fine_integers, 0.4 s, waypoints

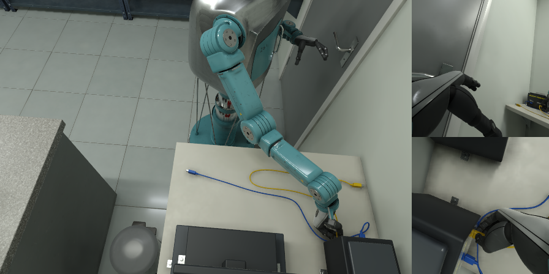R 672 -444 55, 92 4 -38, -37 -17 -91, 6, tips 18 53 118, 21 74 128, 4 73 125. L 278 193 78, 52 -80 -30, -80 -32 -51, 96, tips 15 12 123, 21 -106 124, 4 -106 125. Base. Camera 378 -822 936, -26 42 -87, 82 57 3
67165,-44430,5536,-16501,13470,-10608,561,1759,5258,11759,2090,7372,12771,413,7265,12524,27789,19280,7849,16621,-16565,16814,9600,1514,1195,12311,2122,-10565,12425,408,-10618,12530,0,0,0

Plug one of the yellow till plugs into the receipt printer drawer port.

67478,-44822,5671,-16310,13604,-10900,0,2020,6405,11134,2077,6273,12606,462,6526,12314,27839,19207,7849,16627,-16572,16804,9600,1512,1192,12311,2123,-10560,12426,408,-10614,12531,-5,8,2
